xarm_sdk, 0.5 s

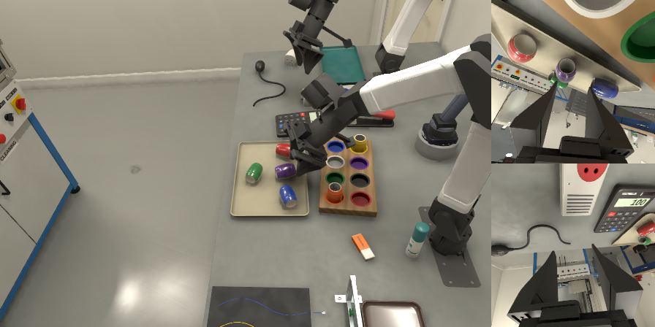R 338 -263 117, 48 23 -85, -34 94 6, 60. L 373 112 59, 69 5 -72, -25 95 -17, 51. Camera 393 753 707, 12 -70 -70, -99 -7 -10
right.set_servo_cartesian([338.5, -262.8, 117.5, 175.9, 32.0, -162.4])
right.set_gripper_position(680)
left.set_servo_cartesian([372.7, 111.7, 58.9, -166.5, 42.2, -156.1])
left.set_gripper_position(575)

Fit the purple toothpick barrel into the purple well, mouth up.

right.set_servo_cartesian([341.5, -120.4, 105.8, 177.6, 35.6, -164.5])
left.set_servo_cartesian([393.0, 242.0, 99.3, -176.0, 45.0, -162.1])
